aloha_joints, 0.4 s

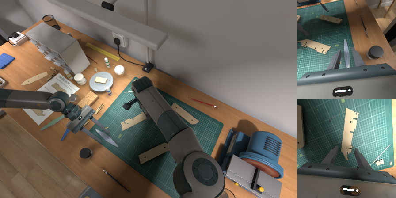R joints 72 -15 -95 59 -105 81 -87, 567 222 41, 0 0 -100, 28 96 0, 68. L joints -26 72 -10 129 -91 44 -58, 328 282 45, 12 -67 -73, -98 -18 0, 44. Torso joints 730. Base. Camera 385 -7 763, 31 34 -89, 71 -70 -2
[-0.450, 1.253, -0.171, 2.253, -1.580, 0.776, -1.006, 0.34, 1.262, -0.265, -1.652, 1.038, -1.833, 1.419, -1.523, 0.53, 0.730, 0.000, 0.000, 0.000]

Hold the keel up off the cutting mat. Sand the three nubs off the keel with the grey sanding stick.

[-0.388, 1.184, -0.237, 2.213, -1.629, 0.808, -1.015, 0.34, 1.228, -0.277, -1.673, 0.993, -1.850, 1.385, -1.545, 0.53, 0.730, 0.000, 0.000, 0.000]
